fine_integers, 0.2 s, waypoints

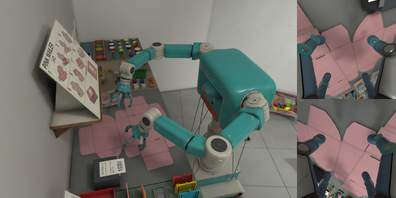R 632 -125 870, 29 35 -89, -91 39 -15, 100, tips 0 -57 123, 57 0 123, 0 57 123, -57 0 123. L 598 177 883, 35 -26 -90, 81 57 14, 100, tips 0 56 123, 57 0 123, 0 -57 123, -57 0 123. Base. Camera 670 868 1721, -16 -75 -64, -98 20 0
63220,-12485,86983,-15128,22156,1693,9995,0,-5683,12304,5651,0,12315,0,5652,12314,-5652,0,12315,59785,17696,88268,12720,23732,-961,9960,0,5638,12324,5667,0,12296,0,-5662,12298,-5667,0,12297,0,0,0

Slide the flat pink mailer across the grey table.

63391,-12546,83916,-15121,22145,1699,10022,0,-5630,12376,5687,0,12311,0,5688,12310,-5687,0,12311,60227,17153,84010,12960,23442,-972,9994,0,5615,12335,5701,0,12293,0,-5698,12294,-5700,0,12293,9,0,-2
